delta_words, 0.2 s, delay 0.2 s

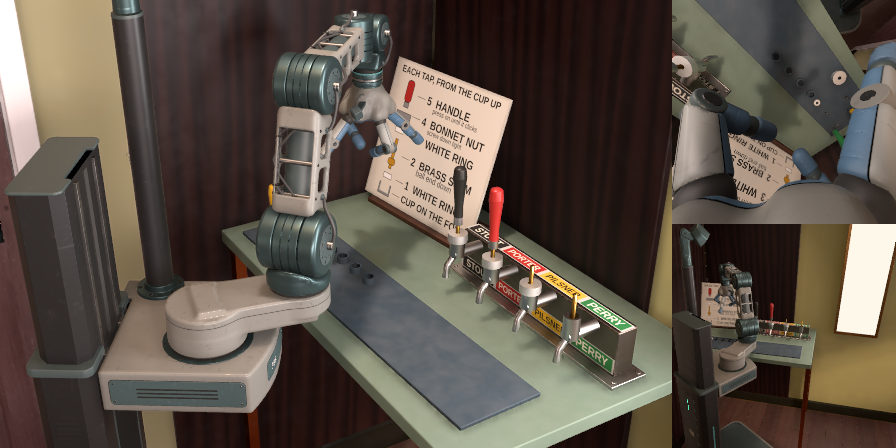R 48 773 1754, 0 100 0, -52 0 86, 32, tips 0 -23 126, 123 0 139, 0 28 128, -123 0 139. Base. Camera 1011, -1 46 89, 100 2 0

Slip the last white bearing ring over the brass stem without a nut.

R left 37 down 36 away 26 ccw 14 close 8t500501501i500500499m500495499r499500500 B500500500
